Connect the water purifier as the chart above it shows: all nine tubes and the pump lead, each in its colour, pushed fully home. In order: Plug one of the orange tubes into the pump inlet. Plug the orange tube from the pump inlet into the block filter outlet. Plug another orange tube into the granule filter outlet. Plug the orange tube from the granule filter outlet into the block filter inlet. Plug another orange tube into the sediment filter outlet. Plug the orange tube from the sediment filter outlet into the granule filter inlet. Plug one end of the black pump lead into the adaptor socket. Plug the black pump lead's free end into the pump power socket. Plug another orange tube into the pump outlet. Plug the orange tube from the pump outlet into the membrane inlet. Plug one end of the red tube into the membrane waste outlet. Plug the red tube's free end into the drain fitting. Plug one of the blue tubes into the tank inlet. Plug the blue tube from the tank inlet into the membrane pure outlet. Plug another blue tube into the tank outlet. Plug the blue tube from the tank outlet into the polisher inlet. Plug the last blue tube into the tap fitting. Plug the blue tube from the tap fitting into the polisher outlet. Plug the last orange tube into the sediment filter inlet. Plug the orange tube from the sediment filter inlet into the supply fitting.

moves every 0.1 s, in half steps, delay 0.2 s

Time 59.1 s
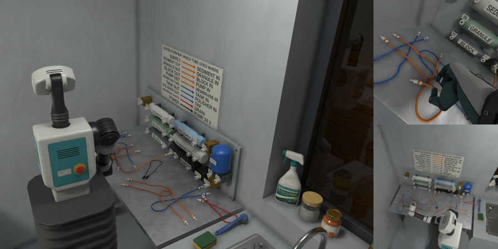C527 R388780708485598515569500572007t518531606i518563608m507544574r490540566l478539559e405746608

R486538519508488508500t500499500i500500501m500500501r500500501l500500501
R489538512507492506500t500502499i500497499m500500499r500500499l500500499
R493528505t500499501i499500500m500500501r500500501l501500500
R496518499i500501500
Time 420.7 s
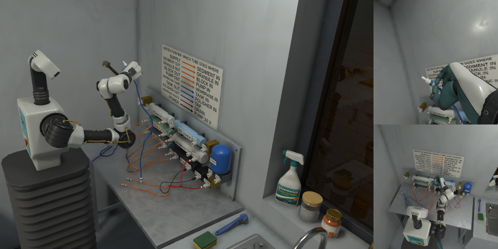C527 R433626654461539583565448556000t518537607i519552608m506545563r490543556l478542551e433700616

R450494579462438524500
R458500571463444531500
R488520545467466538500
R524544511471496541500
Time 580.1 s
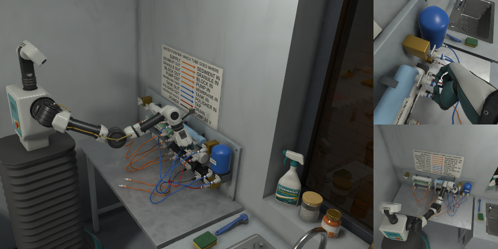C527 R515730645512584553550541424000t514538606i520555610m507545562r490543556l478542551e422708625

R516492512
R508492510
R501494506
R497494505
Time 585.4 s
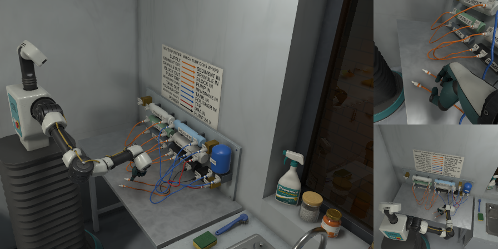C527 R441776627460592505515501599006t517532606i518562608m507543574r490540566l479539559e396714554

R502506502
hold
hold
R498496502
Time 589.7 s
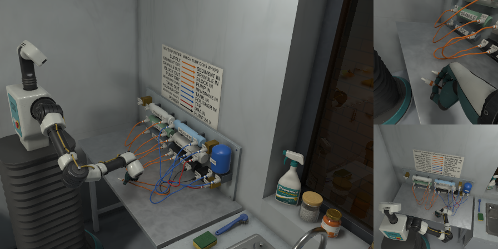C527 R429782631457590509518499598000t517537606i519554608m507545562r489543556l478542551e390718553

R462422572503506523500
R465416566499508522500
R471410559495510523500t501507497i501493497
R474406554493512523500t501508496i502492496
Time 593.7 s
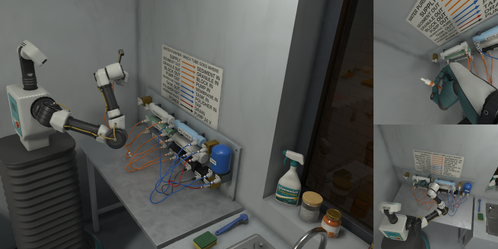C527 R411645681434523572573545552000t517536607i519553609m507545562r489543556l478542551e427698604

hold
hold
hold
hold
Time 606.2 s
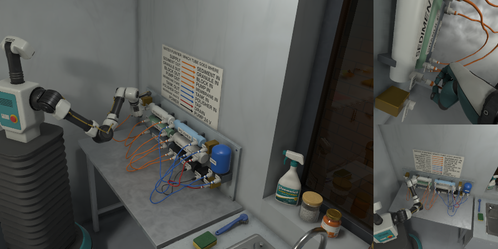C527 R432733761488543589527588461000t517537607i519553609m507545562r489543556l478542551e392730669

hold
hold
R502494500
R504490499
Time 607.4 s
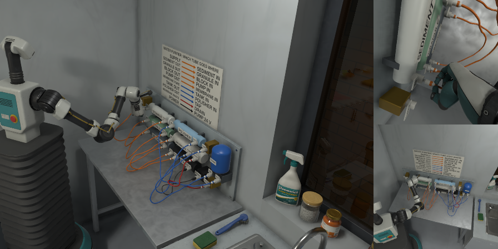C527 R434730759488543589527588461000t517537607i519553608m507545562r489543556l478542551e394728668

R510490510
R514488511
R518488510
R523488509502502498500
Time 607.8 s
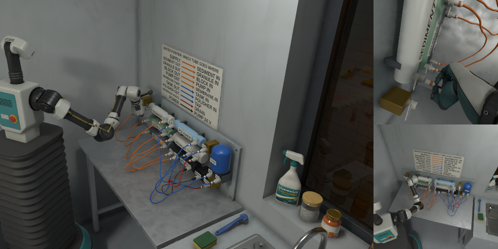C527 R434730760488544589526588461000t517538606i519554609m507545562r489543556l478542551e394727670

R523490507
R525494506
R523498507
R518498510
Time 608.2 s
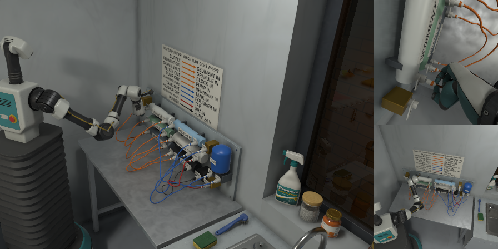C527 R435730760488543589526588461000t514538606i519555609m507545562r489543556l478542551e395727670

R507496506
R498494500
R495494497
R495494497
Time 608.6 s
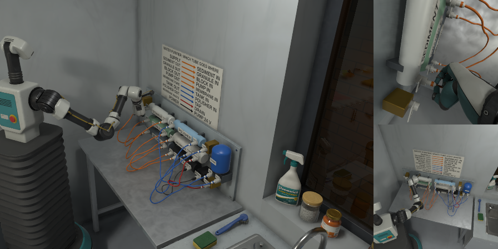C527 R436730760488543590526588461000t514538606i519555609m507545562r489543556l478542551e394727669

R495494497
hold
R500494500
R504494501
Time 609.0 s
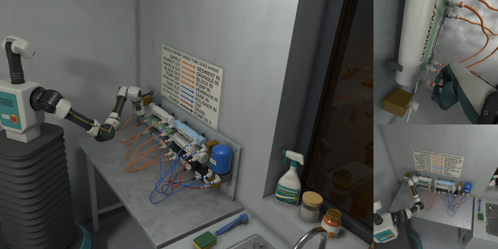C527 R436731760489543590526588461000t515538606i519554609m507545562r489543556l478542551e394727669

R504492501
hold
hold
Rt504511494
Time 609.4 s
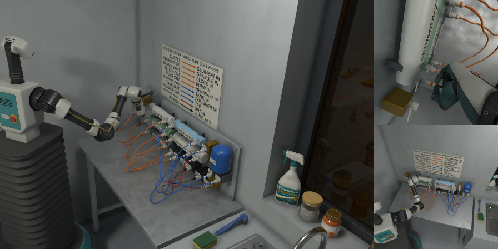C527 R436730760488543590526588461000t515538606i519554609m507545562r489543556l478542551e394727669

Rt504507496i502492494m500500503r500499502l500499501
Rt503500499i500501497m500499506r500499504l501498505
Rt503495501i499507499m500497508r501497507l501497506
Rt502494501i499507499m500499508r500498507l501499506
Ri499506500m499501506r500499505
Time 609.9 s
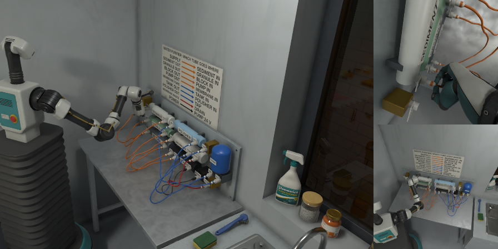C527 R436730760489543590526588461000t517536606i519558608m507543569r490541560l479539555e394727669

Rt500498500i499502500r500500502l500500502
Rr500500502l500500502
R495494497498498498500i500499500r500500501
R494488482497496487500
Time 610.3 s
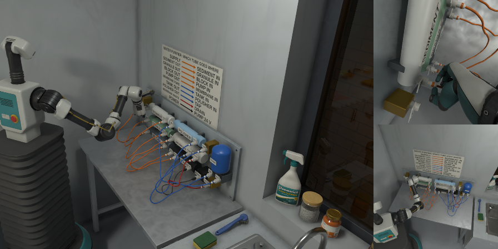C527 R437730761489543590526588461007t517532607i518563608m506544574r490540565l478539559e395727669

R491480465495494474500
R482468449492492459500t500501500
R473458445491490447500
R461452455492494443500
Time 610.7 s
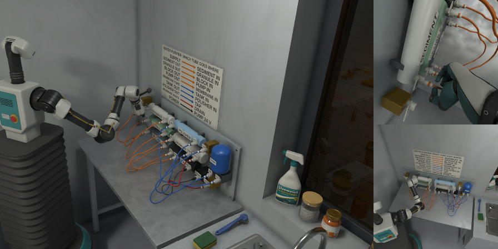C527 R435726752495549587548578459006t518532606i518563608m506544574r490540566l478539560e395729663

R452450469495500446500
R443454488501506457500
R440460501506510471500
R446468513505512485500
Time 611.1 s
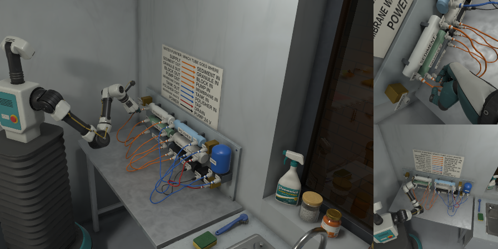C527 R427717746511550586570557458006t518533606i518562608m506544574r490540566l478539560e383739666

R455480517503510495500
R468488516502506498500
R479494510
R491496504
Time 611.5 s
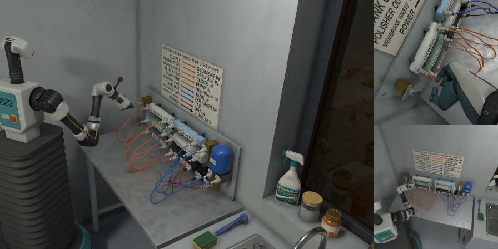C527 R418713749520546586571554455006t518533606i518562608m506544574r490540566l478539560e366743681

hold
R496496501502500502500
hold
R496496499500500500500
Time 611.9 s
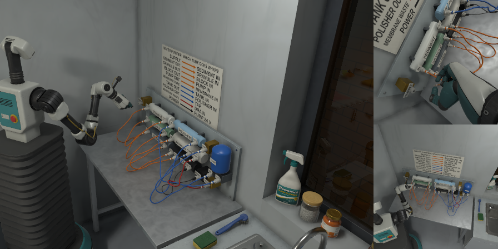C527 R417713750520546586571554455006t518533606i518562608m506544574r490540566l478539560e364743683

B500500501
B504499511
B509498527
B512497537
B512497534
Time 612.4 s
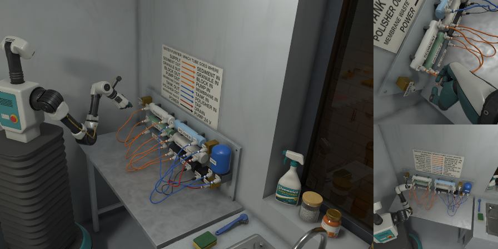C527 R415712753518546587572555457006t518533606i518562608m506544574r490540566l478539560e364743687

B508498521
hold
hold
hold
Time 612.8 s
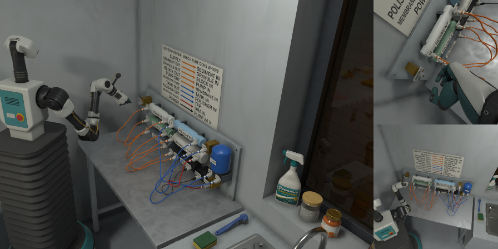C527 R410713768511547588575554462006t518533606i518562608m506544574r490540566l478539560e364743695

hold
hold
hold
hold
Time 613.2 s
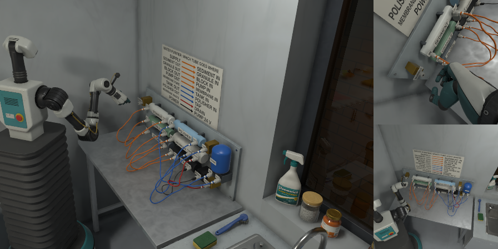C527 R410712766511546588575555462006t518533606i518562608m506544574r490540566l478539560e364743695

hold
hold
R498496508503500488500
R502502521501500476500
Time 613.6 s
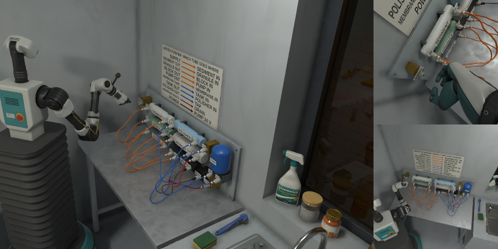C527 R410713767511546588575554462006t518533606i518562608m506544574r490540566l478539560e364743695

R504530538486502468500
R506560548473504465500
R504582540467502474500
R500594520466500486500
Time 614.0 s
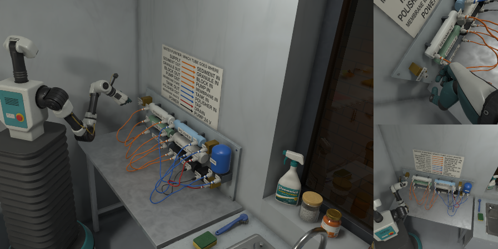C527 R411717772519549585583538459006t518533606i518562608m506544574r490540566l479539560e353745697

R500598508468498495500
R500600502471496500500
R500596500473496500500
R500596500473494502500
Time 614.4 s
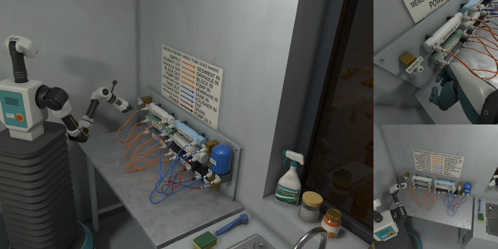C527 R412742777523568569586518453006t518533606i518562608m506544574r490540566l478539560e349747694

R504598501473494502500
R512594501471496502500
R527584500471498500500
R541572501473500500500
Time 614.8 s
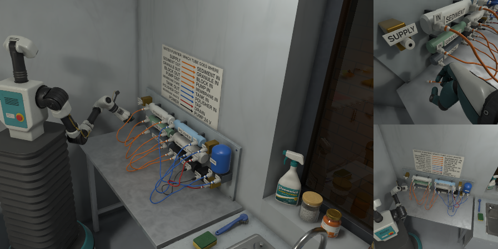C527 R414764776520581555588510453006t518533606i518562608m506544574r490540566l478539560e349748693

R541550499478500499500
R533532499484500500500
R519518498490502500500
R513506499494502499500
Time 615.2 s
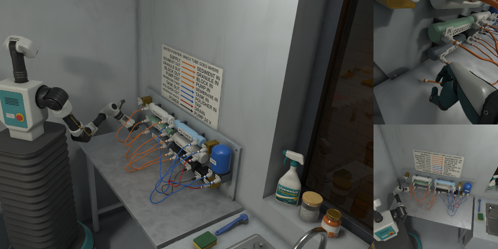C527 R422777776520589540588502453006t518533606i518562608m506544574r490540566l479539560e355745697

R504500499
hold
hold
hold
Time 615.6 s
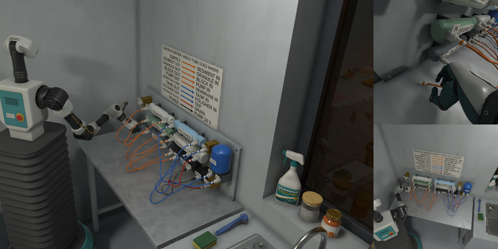C527 R424779776521590537588500452006t518533606i518562608m506544574r490540566l479539560e356744698

R508506502500496500500
R520516504500492500500
R527528510500490500500
R528534514500488500500
R519538514500488500500
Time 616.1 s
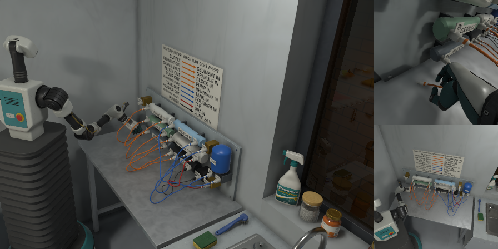C527 R427781777519591538589500455006t518533606i518562608m506544574r490540566l479539560e359743699

R510536512500490500500
R503528507
R500518500
hold
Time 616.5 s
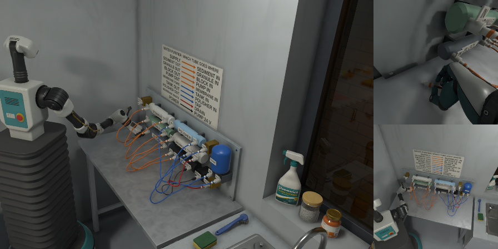C527 R431790780516591539593500462006t518533606i518562608m506544574r490540566l479539560e361741701

hold
hold
R498498500
hold
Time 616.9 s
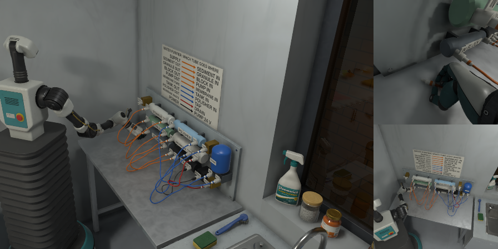C527 R431792780516591539593500462006t518533606i518562608m506544574r490540566l479539560e361741701

Rt500504500i501495500
hold
Ri500495500
Ri500495500
